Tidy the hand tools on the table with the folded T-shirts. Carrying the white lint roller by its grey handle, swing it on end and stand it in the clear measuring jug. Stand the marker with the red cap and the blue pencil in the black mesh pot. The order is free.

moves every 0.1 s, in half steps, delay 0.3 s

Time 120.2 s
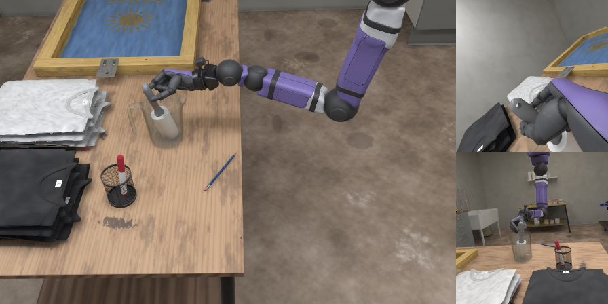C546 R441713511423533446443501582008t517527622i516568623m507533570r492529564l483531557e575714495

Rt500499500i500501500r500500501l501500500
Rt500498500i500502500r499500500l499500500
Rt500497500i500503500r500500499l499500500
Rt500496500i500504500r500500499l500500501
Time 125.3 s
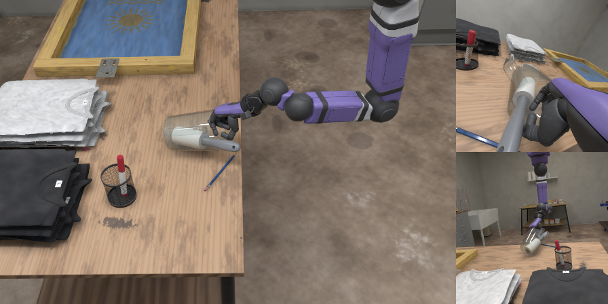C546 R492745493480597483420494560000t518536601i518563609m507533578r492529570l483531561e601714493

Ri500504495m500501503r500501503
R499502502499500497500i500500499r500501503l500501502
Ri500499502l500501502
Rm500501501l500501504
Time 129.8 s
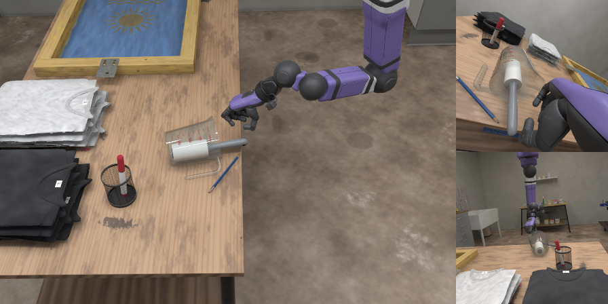C546 R505743510490599486404494526010t518527604i518568605m506536587r492532578l482532570e609712530

B481427561
B477427562
B474428562
B472431560
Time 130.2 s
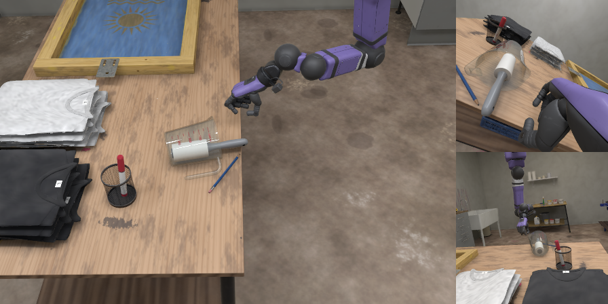C546 R509743526493599485401494510010t518527604i518568605m506536587r492532578l482532570e607712563

B471436557
B470441554
B470447551
B471453546
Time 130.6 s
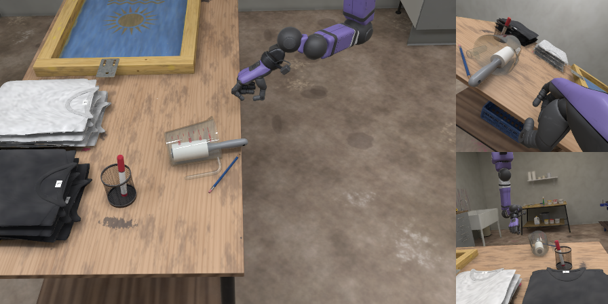C546 R514743540495599484400494495010t518527604i518568605m506536587r492532578l482532570e606712595

B473460540
B477467534
B481474528
B485482521
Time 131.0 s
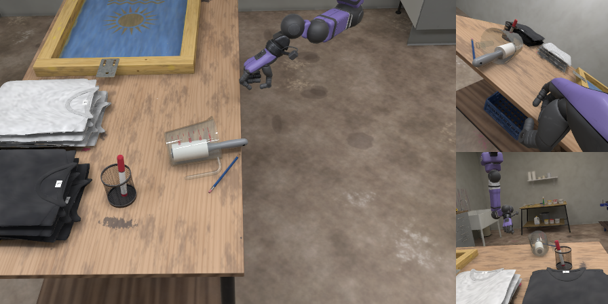C546 R521743553497599483402494482010t518527604i518568605m506536587r492532578l482532570e604712620

B490488514
hold
hold
hold
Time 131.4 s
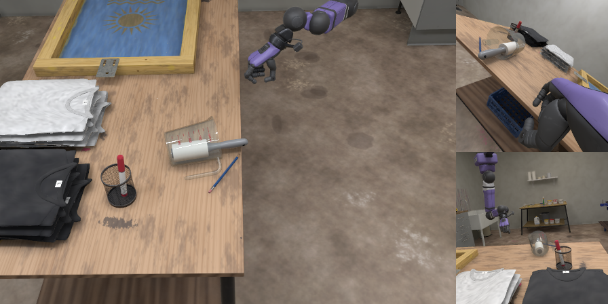C546 R524743560499599483403494476010t518527604i518568605m506536587r492532578l482532570e603712631

hold
hold
hold
hold
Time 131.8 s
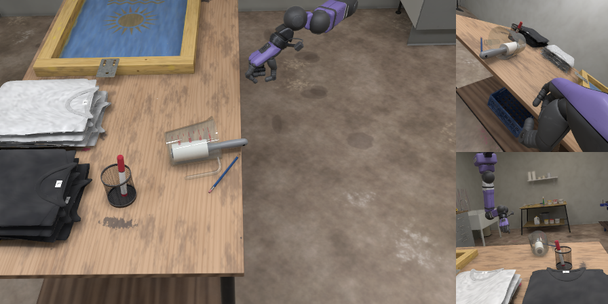C546 R524743559499599483403494476010t518527604i518568605m506536587r492532578l482532570e603712632

Rt500497505i499507503m499502504r499500501
Rt501482515i499523505m498518518r498506513l500501503
Rt501462516i500544502m497554528r496534533l495518525
Rt498447501i501547495m498577516r496578530l488553531
Rt495454487i505537489m500573498r498588508l486581507
Rt496473484i504521490r500561491l490571483
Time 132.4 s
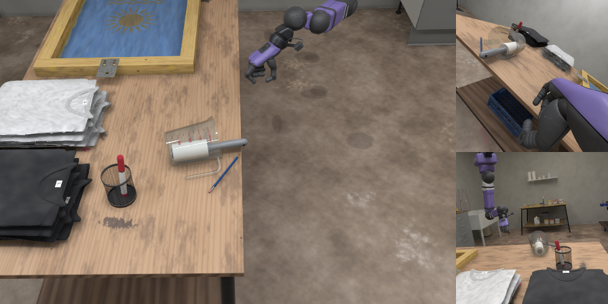C546 R524743560499599483403494476050t519509619i517592611m504557607r489540594l481535579e603712632

Rt499490490m501520491l496537480
Rt500497496r500512492l502512488
R499500497i500501499m500503498r500507495l502504495
R492496485501496503500l501503496
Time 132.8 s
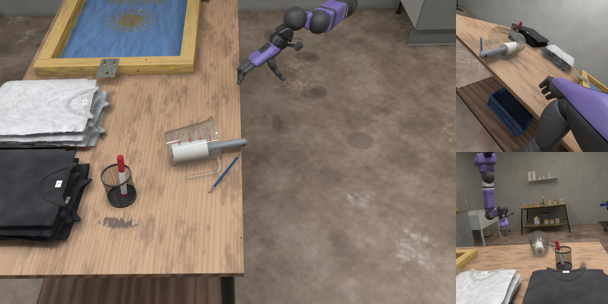C546 R524743560499599483403494476093t515464606i521630600m504629605r487625604l467618584e603712632

R482492469499492506500
R468486451500488509500
R463482439501484512500l500501499
R453474423502480514500
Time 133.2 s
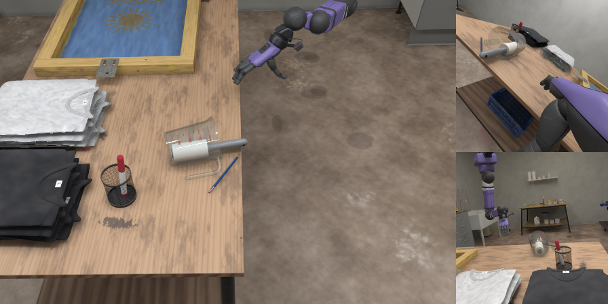C546 R523742558498599483404493474093t515463605i521631599m504632603r487632599l468622579e602713630

R448472415503476517500l500501499
R442468409504474520500
R441466407504472520500
R438466407506472519500
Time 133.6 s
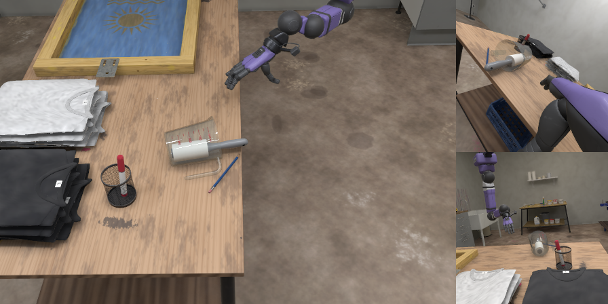C546 R514738542490598484409485460093t515463605i521631599m504632603r487632599l468624577e595714619

R438466407506472519500
R438464407508470520500
R439466410508468520500
R438468414510466520500
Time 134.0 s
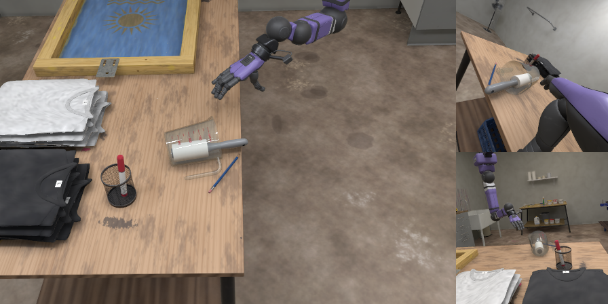C546 R501731524481597485422476443093t515463605i521631599m504632603r487632599l468624577e585714605

R441472420513466520500
R446476429514466516500
R449480435515466514500
R452486443514464513500
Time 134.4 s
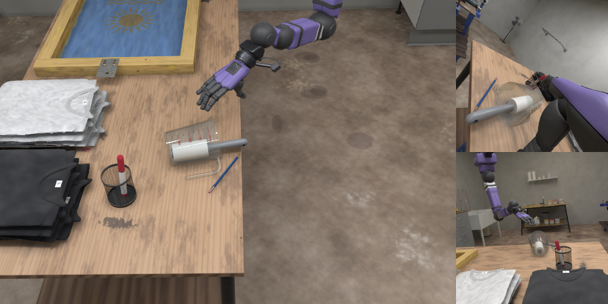C546 R490725508472595487438471427093t515463605i521631599m504632603r487632599l468624577e572710592

R458490450514464512500
R461496461516464508500
R465500467517464506500
R471506477517464506500
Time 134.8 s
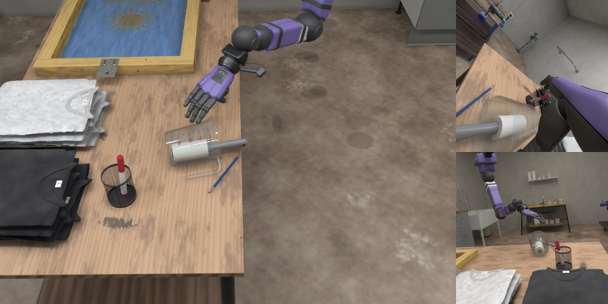C546 R480722495465593489460475412093t515463605i521631599m504632603r487632599l468624577e559704583

R478510485516464503500
R485514495515466501500
R486514502514468498500
R494514508513472495500
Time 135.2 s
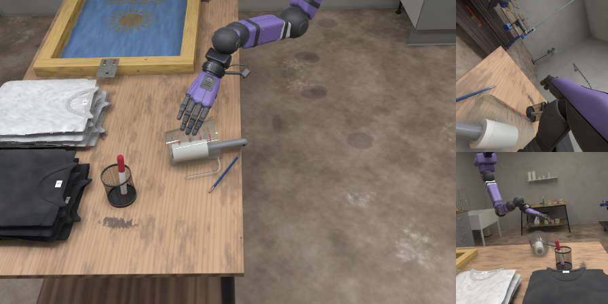C546 R473723489463593491488486402093t515463605i521631599m504632603r487632599l468624577e546695578

R499512511512474495500
R503512513509478495500
R503510513508482497500
R504508511506486496500
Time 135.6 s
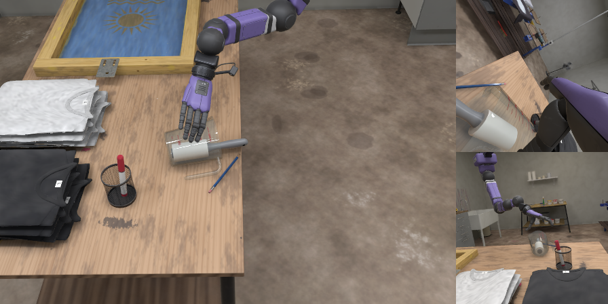C546 R472725490466594493506495400093t515463605i521631599m504632603r487632599l468624577e537687576

R502506510504490495500
R501504507504494497500
hold
hold
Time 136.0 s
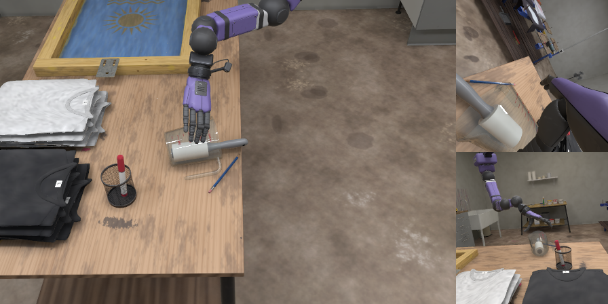C546 R472727492469595494518499402093t515463605i521631599m504632603r487632599l468624577e532683576

hold
hold
R501500498
hold
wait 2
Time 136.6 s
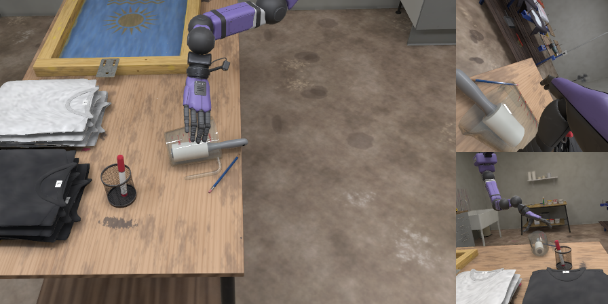C546 R473727493469595494520500402093t515463605i521631599m504632603r487632599l468624577e532683576

R498514499
R496530500
R494546499
R489550499
R489550499
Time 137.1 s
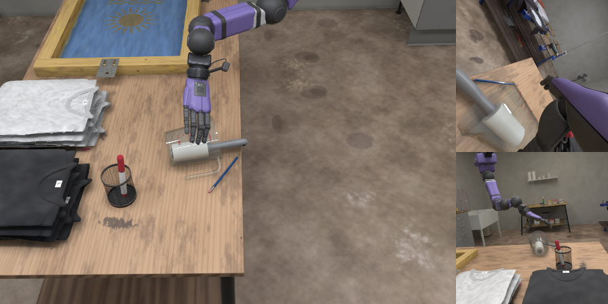C546 R472730493470595494520501402093t515463605i521631599m504632603r487632599l468624577e532683576

R491546500t500503502i500495504m500496504r500496504l501497504
R492540498t500502502i500498502m500499501
R494534499t500506505i500496503m500498501r500494506l502496506
R494524499t500505503i500495504m500495504l501498503
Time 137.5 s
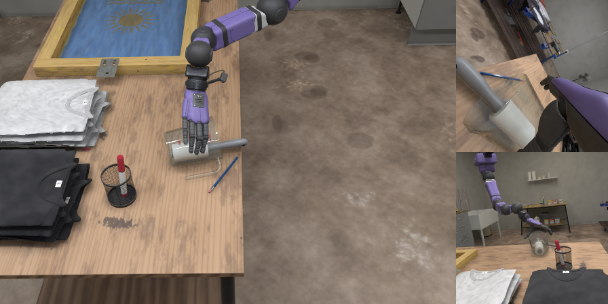C546 R470741493470595494520500402093t515464606i521628601m504630605r487630601l469622579e533684576

R497520501i500498501m500498501r500496504l501497503
Rt501505503i500499500
Rt501505504i500499501m500499501r500496503l501497503
Ri500498502
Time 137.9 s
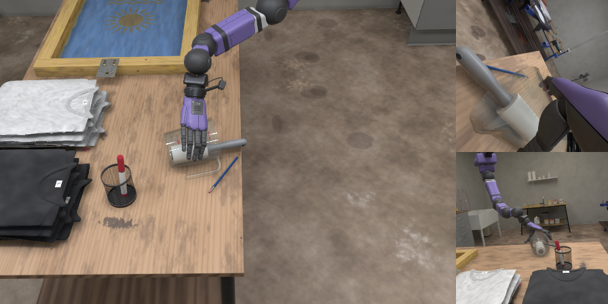C546 R469745493469595495520501402093t514466607i521624604m504627607r487625606l470619583e532683575

R503502499
hold
Rt500504502
hold
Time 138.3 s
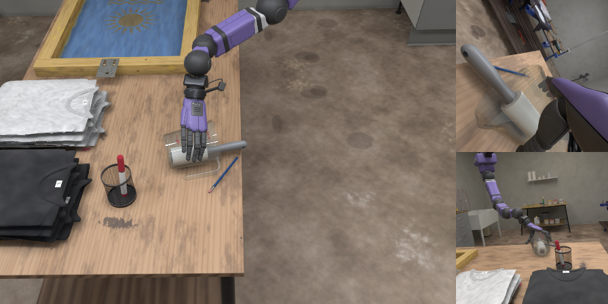C546 R469745493469595494520501402093t515468609i521624605m504626608r488622609l471616586e532683575

hold
R506496496t501504503
R508488493
R509486491t502505503i500498501m500498501r500499501l500499501
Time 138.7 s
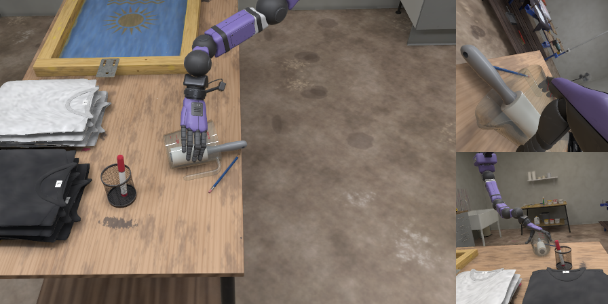C546 R469745492469595494520501402093t514468609i521624605m504626608r488622609l471616586e532683575

R505488494t501505503i500496503m500497502r500497502l501498503
R503494499t501504502
Rt500504502m500498502
Ri500498502r500499501l500499501
